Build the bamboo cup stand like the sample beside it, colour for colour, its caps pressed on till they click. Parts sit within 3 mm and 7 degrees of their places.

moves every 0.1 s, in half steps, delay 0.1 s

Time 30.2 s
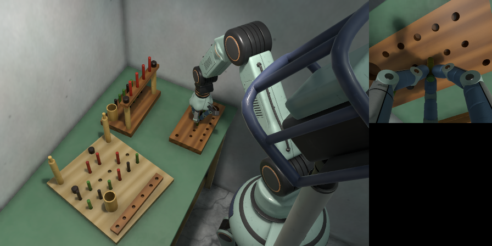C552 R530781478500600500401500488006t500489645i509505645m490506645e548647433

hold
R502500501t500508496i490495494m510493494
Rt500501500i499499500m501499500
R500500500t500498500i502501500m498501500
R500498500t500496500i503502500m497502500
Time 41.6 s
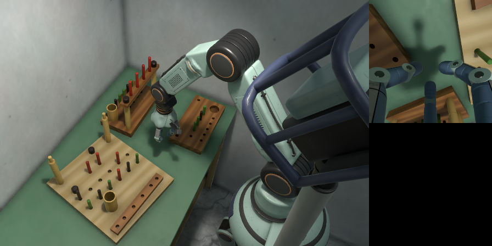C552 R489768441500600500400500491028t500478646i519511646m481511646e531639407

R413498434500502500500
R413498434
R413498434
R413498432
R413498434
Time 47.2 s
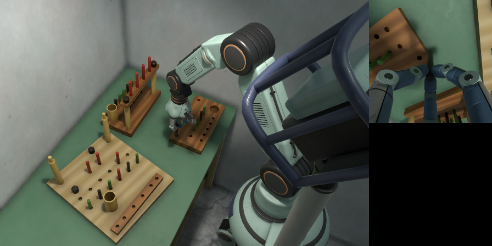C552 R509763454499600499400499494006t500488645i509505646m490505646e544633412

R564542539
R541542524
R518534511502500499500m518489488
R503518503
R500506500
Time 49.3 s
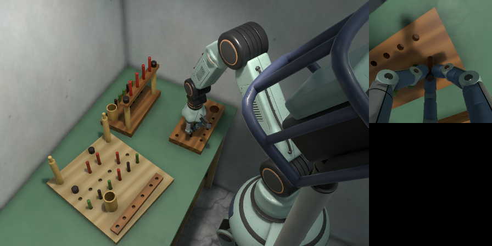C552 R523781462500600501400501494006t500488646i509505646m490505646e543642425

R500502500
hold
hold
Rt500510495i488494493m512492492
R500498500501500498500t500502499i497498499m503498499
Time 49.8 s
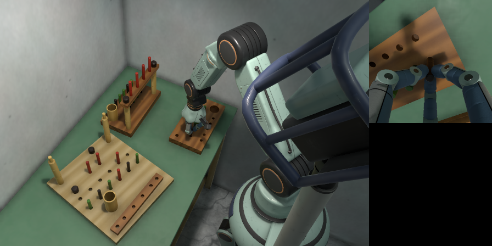C552 R523781462500600501400500494006t500488646i509505646m490505646e543643425

Rt500498500i501501500m499501500
R500498500t500496500i503502500m497502500
R500488500t500494500i507504500m494504500
R498474499t500491500i509505500m491505500
R486460490t500494500i507504500m493504500
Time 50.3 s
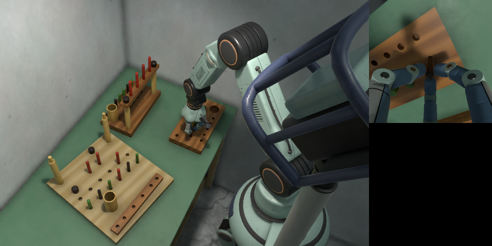C552 R523778462501600501400501494020t500481646i515509646m485509646e544641424

R471454479m496502500
R448462462500502500500
R429474451500506500500t500500501
R422484445500516500500
R424492447499526502500
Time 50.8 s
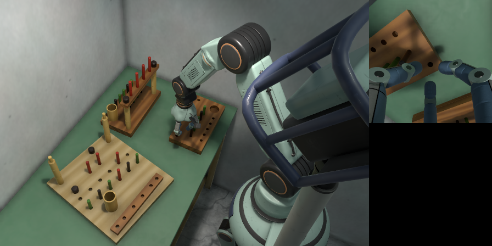C552 R510770453501600502400501497028t500478646i519511646m481511646e542636415

R433496452498530501500
R441498458498532501500
R446498462499532502500
R448500462499532502500
R448500464499532502500
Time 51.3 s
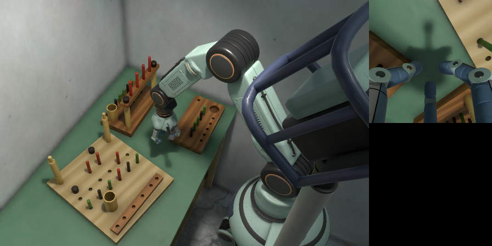C552 R492769440501600501404501529028t500478647i519511646m481511646e533638407

R448500464499534502500
R442498461499534502500
R436500455498532501500
R427506448498526501500
R422510445500518500500
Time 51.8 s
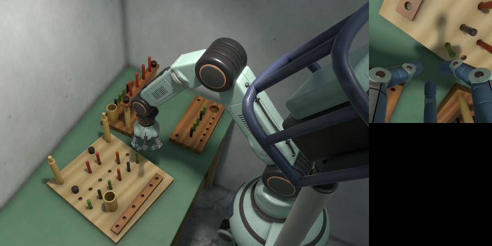C552 R475769429500600500417500555028t500478647i519511646m481511646e525641402

R427518448500510500500
R440526456
R462530473
R482526489
R496516499
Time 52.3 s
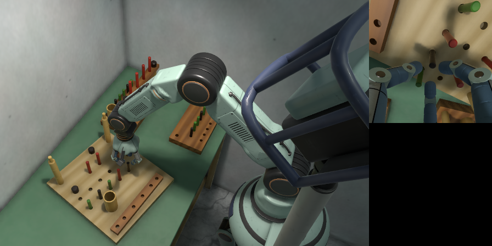C552 R462775419501600500419501559028t500478647i519511646m481511646e517648398

R500506500
hold
hold
R499514502t500506499i496498500m504498500
R499530502t500506499
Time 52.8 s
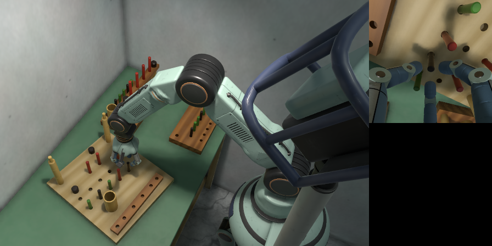C552 R461777419500600500419500559026t500479647i519511646m481510646e515650399

R499532502t500505500
R499522502t500504500i496498500m504498500
Rt500504500i496498500m504498500
Rt500504500i496498500m504498500
R500500500t500504500i496498500m504498500
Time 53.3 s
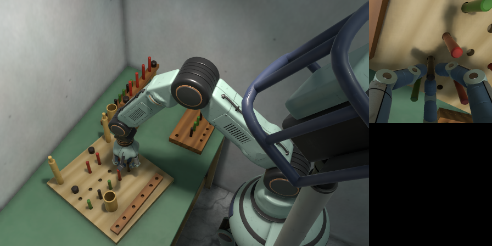C552 R461782419500600500419501559012t500487646i513508646m487507646e513653400

Rt500504500i496498500m504498500
Rt500502500i498499500m502499500
Rt500505498i493496496m507496496
Rt500510494i486491491m515491491
R500498500t500515491i480488486m520488486
R500486500i481489487m519489487
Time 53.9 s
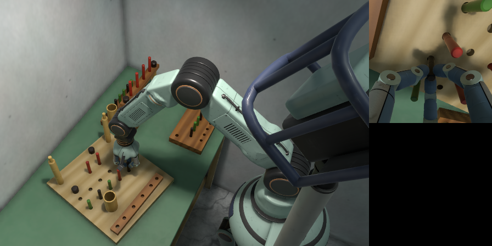C552 R461782419500600500419501559007t500490646i510506646m490506646e513653400

R502474501
R512460501
R527452501m519490487
R554458509
R581468517500498500500
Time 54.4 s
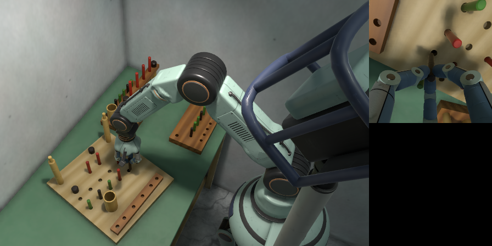C552 R465773420500600500419500559006t500490646i510506646m490505646e520644398

R593478531500496500500
R596486542500494500500
R594492550501492498500
R594494551501488498500
R591494555501486498500
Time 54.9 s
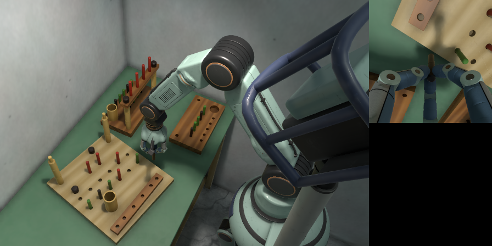C552 R490769430500600500416500554006t500490646i510506646m490505646e534635403

R592496555501484498500
R592496557500482500500
R590496557500482500500
R587496560501480498500
R586498562501480498500
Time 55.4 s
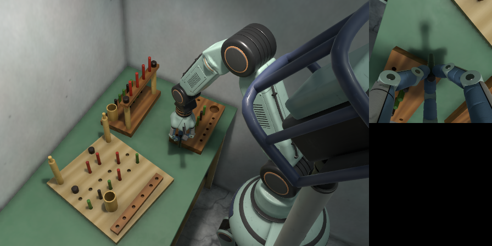C552 R515767445499600500409499540006t500490646i510506646m490505646e546631410

R582498569501482498500
R576496576501484498500i482489488m519491488
R568498584501486498500
R560500588501490498500
R553504592502492499500
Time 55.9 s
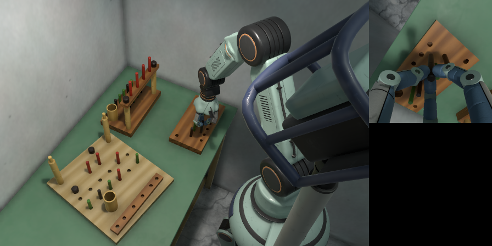C552 R535767463500600499404500527006t500490646i510506646m490505646e554632419

R550508593
R545518583
R537528569
R522532541
R508530517
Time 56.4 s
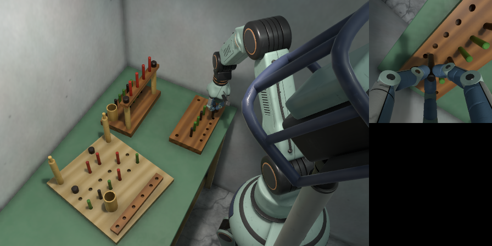C552 R548771487500600500403500523006t500490646i510506646m490505646e560642434

R501518504
R500506500500498500500
hold
R501500498500500500500
hold
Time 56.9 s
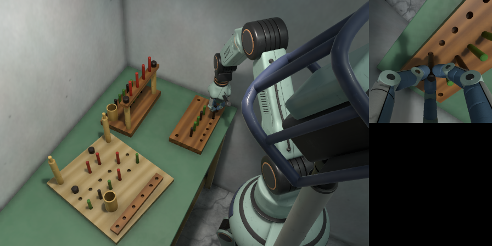C552 R549774488500600500403500523006t500490646i510506646m490505646e560644436

R500504500
R502508501
R502510501
R502510501
R500510500
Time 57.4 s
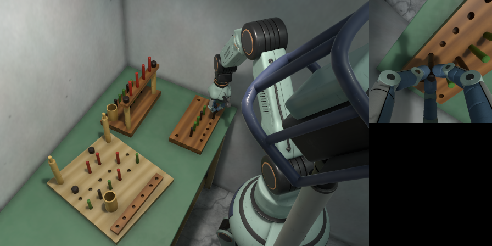C552 R549776488500600500403500523006t500490646i510506646m490505646e559645437

R500510500
R500512500
R500512500502500501500
R498512499
R499512498
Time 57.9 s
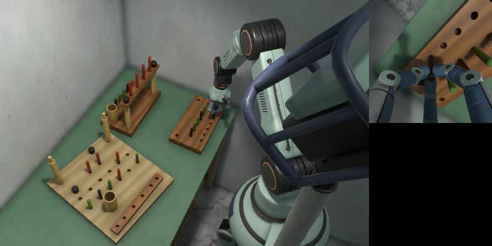C552 R549779488500600500403500523006t500490646i510506646m490505646e559646438

R501512498
R500508500502500499500m520492487
hold
R500500500500500500500
hold
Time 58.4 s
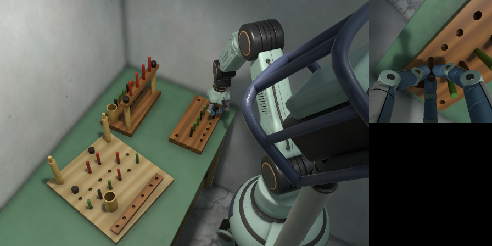C552 R549781488500600502403500523006t500490646i510506646m490506646e558647439

hold
Rt500507496i490494494m510495494
R500498500t500501500i499500500m501500500
Rt500498500i502501500m498501500
R500498500t500496500i504502500m497502500
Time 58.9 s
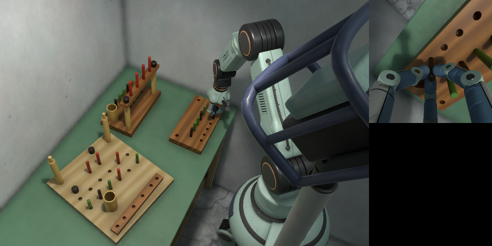C552 R549781488500600501403500523008t500489646i511507646m489506646e558647439

R500486500t500490500i508504500m493504500
R497470497t500489500i508505500m492505500
R483458487t500492500i505503500m494503500
R464454473t500497500i502501500
R441462458
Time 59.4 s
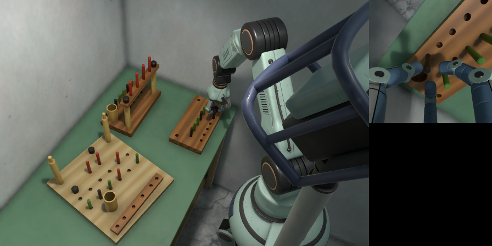C552 R545773485500600502403500523028t500478646i519511646m481511646e558641433

R425476443
R412486436
R410492435
R412496436498498501500
R410498435
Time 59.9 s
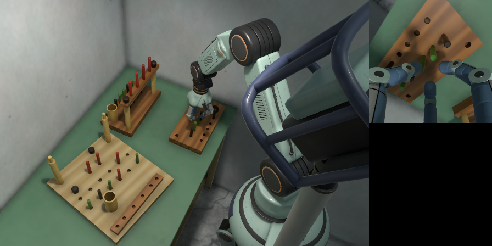C552 R525769470501600502403500523028t500478646i519511646m481511646e550638423

R410498435
R412498436
R412500436498498501500
R412500436
R412500436
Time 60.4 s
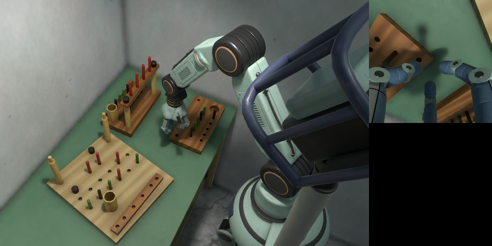C552 R501768452500600501402500521028t500478646i519511646m481511646e539638414

R410500435499498502500
R410506435
R414510436
R421518442
R435526452
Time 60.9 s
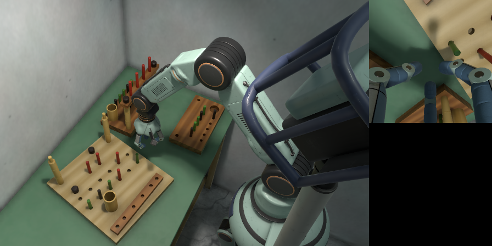C552 R477770435500600501402500520028t500478646i519511646m481511646e527641406

R457532469
R479530486
R495518496
R500506500
hold
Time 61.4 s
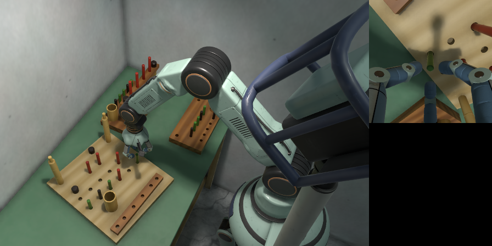C552 R469776429500600500402500520028t500478646i519511646m481511646e519648404

hold
R500514500t500504500i496498500m504498500
R500530500
R499530502
R499522502t500504500i496498500m504498500
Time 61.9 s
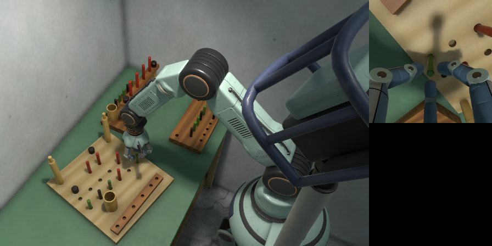C552 R469781429500600500402500520021t500482646i516509646m484509646e517651405

R500512500t500504500i496498500m504498500
hold
Rt500504500i496498500m504498500
Rt500504500i496498500m504498500
Ri496498500m504498500
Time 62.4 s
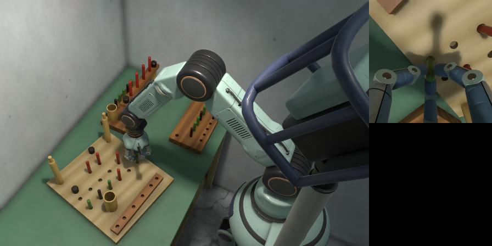C552 R469782429500600500402500520010t500487646i511507647m488507647e516652405

Rt500499500i499499500m501500500
Rt500505497i492495495m508495495
Rt500511494i485491490m515491490
Rt500516491i481489486m519489486
R500498500t500515492i482490488m518490488
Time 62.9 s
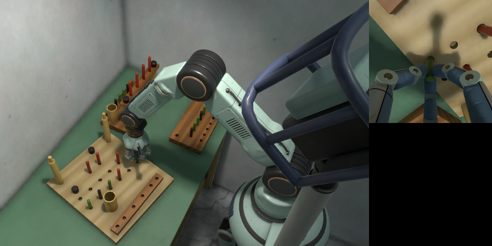C552 R469782429500600500402500520007t500488646i510505646m490505646e517652405

R500486500
R502472501
R513458506
R528450510
R554456522
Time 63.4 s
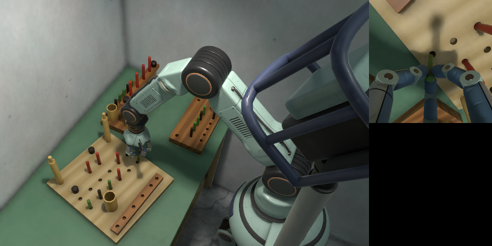C552 R472774430499600500402499520006t500488645i509505645m491505645e522645404

R579468531
R595478537499498498500
R601486539
R601492541
R601494541
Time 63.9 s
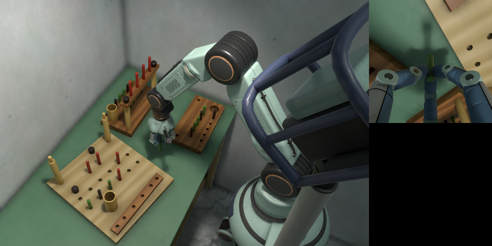C552 R494769439500600500402500520006t500489645i509505645m491505645e533637407

R601494541
R601494541
R599494547501498498500
R597494553
R588496562
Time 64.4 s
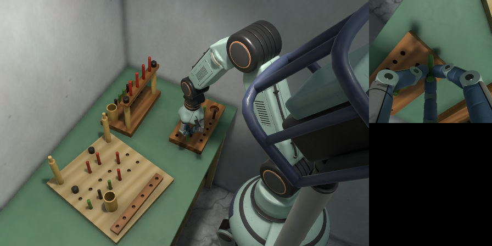C552 R521767451500600500402500519006t500489645i509505645m491505645e546632412

R579498572
R568502584
R559506592
R549518584
R538528571i483489488m517489489
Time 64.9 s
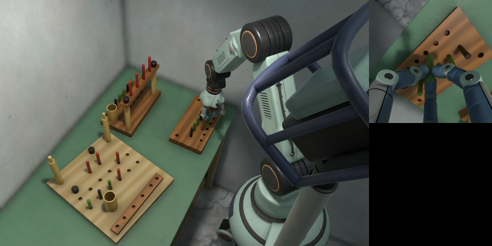C552 R542768474500600499402500519006t500489645i509505645m491505645e557636425

R523532544
R511530520
R503518505502500501500
R500506500
hold
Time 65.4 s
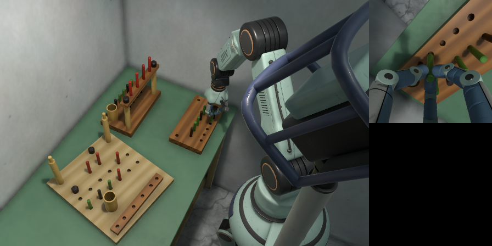C552 R545774481500600500402500519006t500488645i509505645m491505646e557641432

hold
hold
R498504499
R498510499
R498512499
R500512500
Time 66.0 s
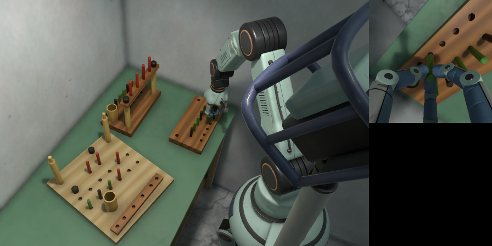C552 R545776480500600500402500519006t500488645i509505645m491505646e557642433

R500512500
R500512500
R499510502
R499510502
R500512500
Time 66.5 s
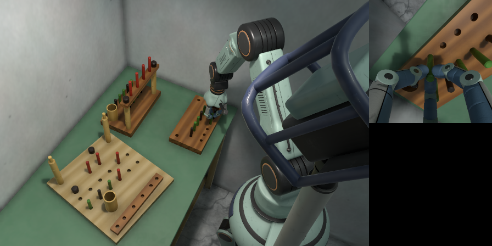C552 R545779481500600500402500519006t500488645i509505645m491505646e556644434

R500512500
R500510500501500498500
R498510499
R498508499
R500504500
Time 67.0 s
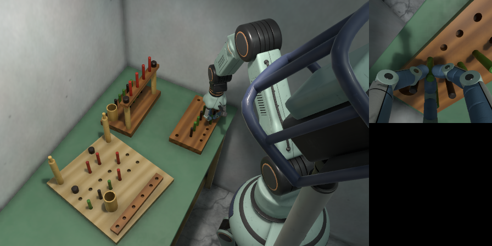C552 R545781480501600500402501518006t500488645i509505645m491505646e555645436

hold
hold
Ri484490489m515489489
Rt500507497i492495496m508495496
R500500500t500499500i501500500m500501500
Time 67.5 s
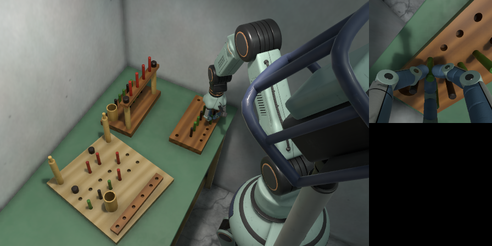C552 R545781481501600500402501519006t500488646i509505646m490505646e555646436

Rt500498500i502501500m498501500
R500498500t500496500i504502500m496502500
R500488500t500492500i507504500m492504500
R498472499t500491500i508505500m492505500
R486458490t500494501i506504501
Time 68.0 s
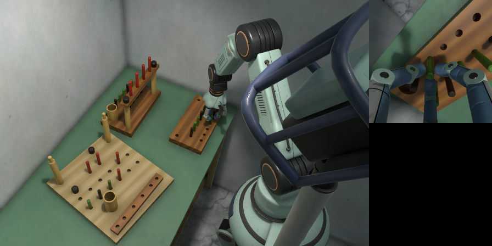C552 R545778481501600500402501519022t500480646i516509646m484509646e556644434

R470454475m497502501
R448460456
R429472442498500499500
R420482436498504499500
R419490433500506500500
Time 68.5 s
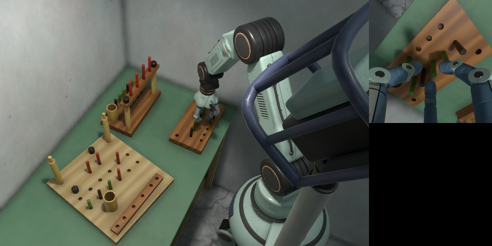C552 R530769468501600500402501520028t500478647i519511647m481511647e550637422

R417492433499508502500
R417494433499512502500
R417496433499516502500
R417496433499516502500
R417496433498516501500
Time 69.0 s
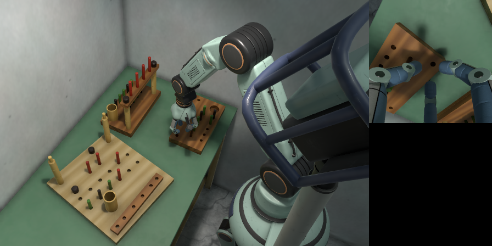C552 R507768450501600500405501531028t500478647i519511647m481511647e541635412

R417496433498518499500
R419498433500518500500
R417496433499518502500
R417496433499518502500
R417496433499518502500
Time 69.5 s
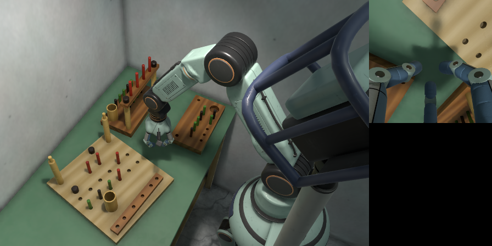C552 R485767432501600500411501547028t500478647i519511647m481511647e531637403

R417498433499516502500
R419498433499514502500
R417498435499512502500
R417502433499510502500
R417508433499508502500
